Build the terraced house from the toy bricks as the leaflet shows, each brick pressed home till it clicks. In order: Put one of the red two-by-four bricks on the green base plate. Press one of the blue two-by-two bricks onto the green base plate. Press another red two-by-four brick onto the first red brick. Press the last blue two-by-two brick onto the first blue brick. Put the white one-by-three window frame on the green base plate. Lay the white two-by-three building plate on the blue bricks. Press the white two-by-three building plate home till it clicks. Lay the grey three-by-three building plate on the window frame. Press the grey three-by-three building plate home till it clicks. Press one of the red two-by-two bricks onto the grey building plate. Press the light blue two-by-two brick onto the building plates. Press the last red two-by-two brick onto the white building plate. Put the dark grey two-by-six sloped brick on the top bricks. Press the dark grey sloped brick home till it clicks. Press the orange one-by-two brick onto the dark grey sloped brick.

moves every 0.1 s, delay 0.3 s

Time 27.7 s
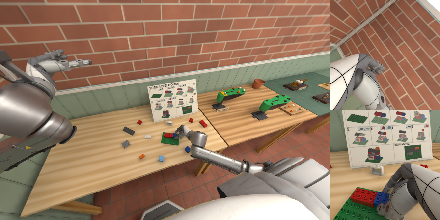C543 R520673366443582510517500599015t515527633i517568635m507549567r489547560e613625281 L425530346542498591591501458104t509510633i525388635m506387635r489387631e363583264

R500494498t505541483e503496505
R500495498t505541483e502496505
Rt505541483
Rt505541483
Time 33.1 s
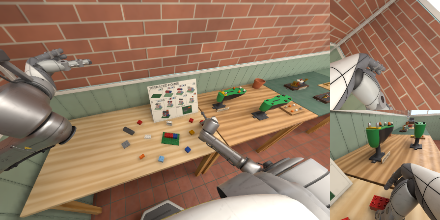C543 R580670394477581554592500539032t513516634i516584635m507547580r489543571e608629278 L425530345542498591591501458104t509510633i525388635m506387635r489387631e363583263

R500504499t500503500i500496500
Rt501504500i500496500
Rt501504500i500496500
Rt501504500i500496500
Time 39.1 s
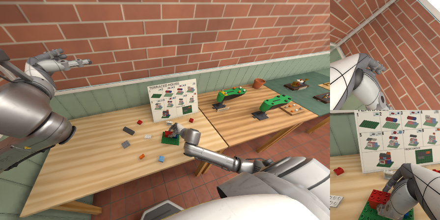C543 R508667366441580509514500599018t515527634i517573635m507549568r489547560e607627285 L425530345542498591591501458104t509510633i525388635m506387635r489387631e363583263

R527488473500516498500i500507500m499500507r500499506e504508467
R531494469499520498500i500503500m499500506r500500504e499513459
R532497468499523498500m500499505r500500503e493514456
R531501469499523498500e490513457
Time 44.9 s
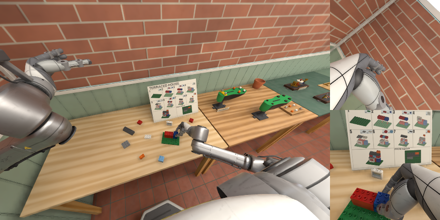C543 R521666365448585505514502599015t515527634i517568635m507549567r489546560e616620285 L425530345542498591591501458104t509510633i525388635m506387635r489387631e363583263

R501502499t505542482
R501503499t505542482
R500505499t505542482
R500508499t505542482
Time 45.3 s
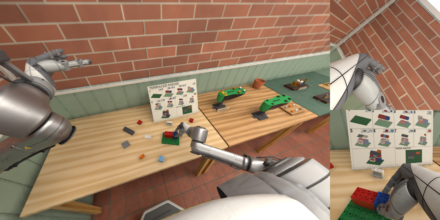C543 R520667365448585506514502599015t515527634i517568635m507549567r489546560e615621284 L425530345542498591591501458104t509510633i525388635m506387635r489387631e363583263

R500510499t505542482
R500508499t505542482
Rt505542482
Rt505542482
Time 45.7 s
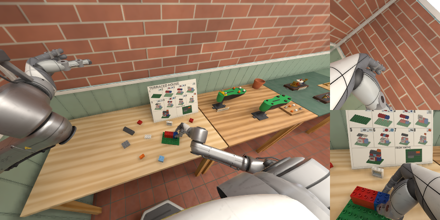C543 R520668366448585506514502599015t515527634i517568635m507549567r489546560e614622284 L425530346542498591591501458104t509510633i525388635m506387635r489387631e363583263

Rt505542482
R500507499t503532489i506468486
R500503499t501512498i502489497
R500500499t500499500i500501500e501498503
R500499499
R500498498i500501500
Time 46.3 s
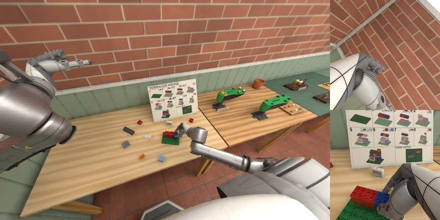C543 R520668366447585506514502599015t515527634i517568635m507549567r489546560e614622284 L425530346542498591591501458104t509510633i525388635m506387635r489387631e363583264

R500493498t500501500
R500487499t500498500i500502500
R499483501500495497500t500495500i500507500m500499504r500499503
R497482504500490493500t499493500i500512500m500498507r500498506
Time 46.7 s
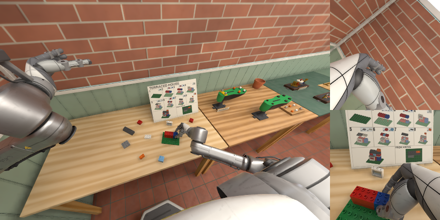C543 R520668365448585506514502599019t514524634i517570635m507549567r489546560e615621284 L425530346542498591591501458104t509510633i525388635m506387635r489387631e363583263

R495484508500487489500t499492500i500512500m499498508r500497507
R493486511501484486500t499492500i500511500m499500507r500499506
R493489513501481485500t499491500i500510500m500500505r500500505
R492492513502480484500t499491500i500510500m500500503
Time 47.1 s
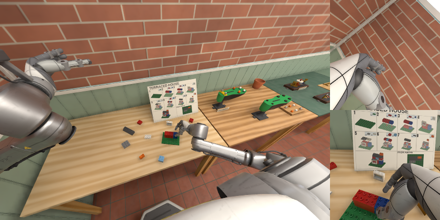C543 R520662366452588502507501600026t514520634i517577636m507548571r489545563e617616291 L425530345542498591591501458104t509510633i525388635m506387635r489387631e363583263

R492494512504480484500t499495500m500500502r500500502
R492495512505480485500e488478533
R493496512506480486500e488480529
R492497511508480486500e487484524
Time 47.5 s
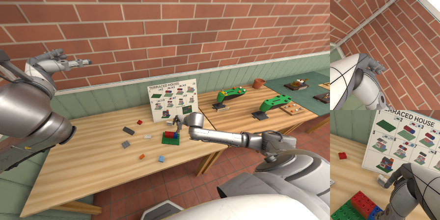C543 R518658371474596494480501598044t512509634i517592636m507547579r489544570e616604308 L425530345541498591591501459104t509510633i525388635m506387635r489387631e363583263

R492498510509480487500
R493498509510480488500
R493499509510480488500
R494500509511480489500
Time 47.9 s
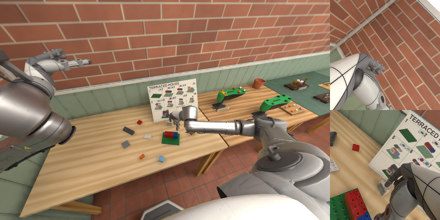C544 R515657377498600499451500587047t511507634i517595636m507547580r489544571e611595321 L425530345541498591591501459104t509510633i525388635m506387635r489387631e363583263

R493501509512480490500
R494502510513480491500
R494503511514481492500
R494504511514481494500
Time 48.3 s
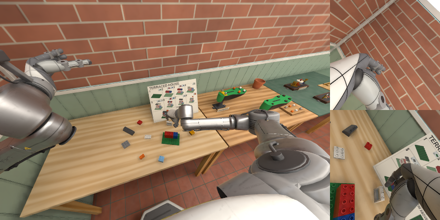C543 R513657383514598517427499568047t511507634i517595636m507547580r489544571e607592327 L425530345542498591591501459104t509510633i525388635m506387635r489387631e363583263

R495507510513482495500
R496509509512484496500
R498511505509489498500
R500510501505494499500
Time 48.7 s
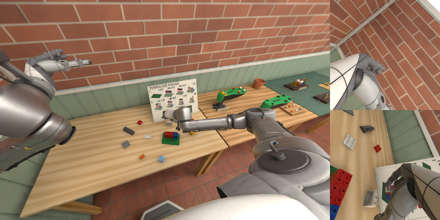C543 R510658389517590541410498543047t511507634i517595636m507547580r489544571e605591328 L425530345542498591591501458104t509510633i525388635m506387635r489387631e363583263

R500505499502497500500
R500501499
hold
hold
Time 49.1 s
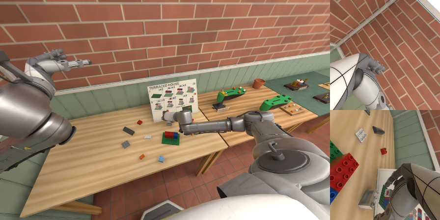C544 R509663392513582555403498526047t511507634i517595636m507547580r489544571e604595327 L425530345542498591591501458104t509510633i525388635m506387635r489387631e363583263

R499503499i500499500
R499508499t501503500i500496500
R499511499e495508499
R499512499t501503500i500496500e494509499
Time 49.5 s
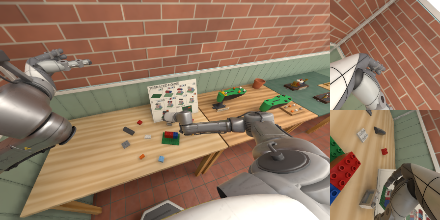C543 R509663392512582556403497525047t511507634i517595636m507547580r489544571e604595327 L425530345542498591591501458104t509510633i525388635m506387635r489387631e363583263

R500511499t501503500i500496500e495508498
R500508498t501503500i500496500e496507498
R500504498i500495500e497504499
Rt500503500i499495500e498501501
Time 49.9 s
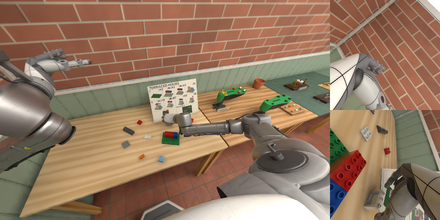C543 R509668393512582556403497525043t512510634i517591636m507547580r489544571e603598326 L425530345542498591591501458104t509510633i525388635m506387635r489387631e363583263

Ri499495500
Rt501502500i500495500
Rt500502500i500494500
Rt500503500i500494500
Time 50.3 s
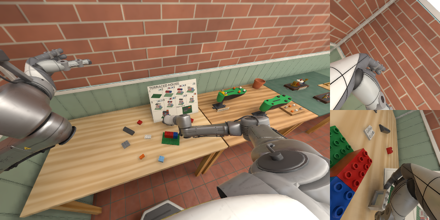C543 R509671392512582556403497525037t512513634i516585636m507547580r489544571e602600325 L425530345542498591591501458104t509510633i525388635m506387635r489387631e363583263

Rt501503500i500494500
Rt501504500i500494500
Rt501515498i502484496m500500499r500500499
Rt503531493i505470489m500500497r500500497
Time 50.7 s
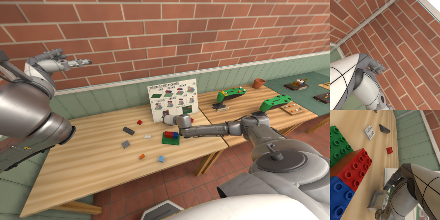C543 R509670392512582556403497525031t513516634i516578636m507547580r489544571e602600325 L425530345542498591591501458104t509510633i525388635m506387635r489387631e363583263

R500498499t505544486i507459481m500500496
R500492499t505544485i506461482r500500497
R500484499t505546485i505460482m500500497r500500497
R500475496t505545485m500500497r500500497
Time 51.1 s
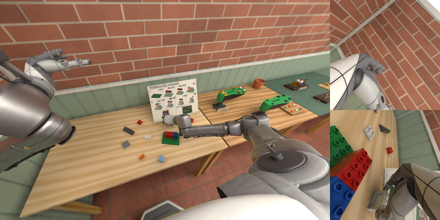C543 R509670392512582556403497525027t513517634i518574635m507547578r489544569e602600325 L425530345542498591591501458104t509510633i525388635m506387635r489387631e363583263

R499469490500499500500t505544485m500500497r500500497
R497467477500498500500t505544484i507459481m500500497r500501497
R495471463500497500500t505544485m500500497r500501497
R493482453500496500500t505544485m500500497r500501497e509495496
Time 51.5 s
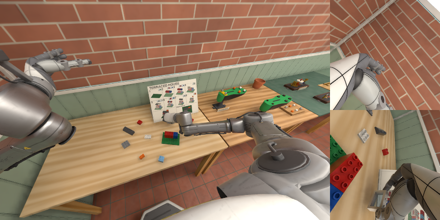C544 R509662391512582556403497525026t513518634i517575635m507547574r489544565e604596326 L425530345542498591591501458104t509510633i525388635m506387635r489387631e363583263

R492493447500496500500t505543485m500501497r500501498e506504493
R493502450500496500500t505543485i508458481
R494508456500497500500t504543485m500501498r500502499
R496517469500498500500t504543485
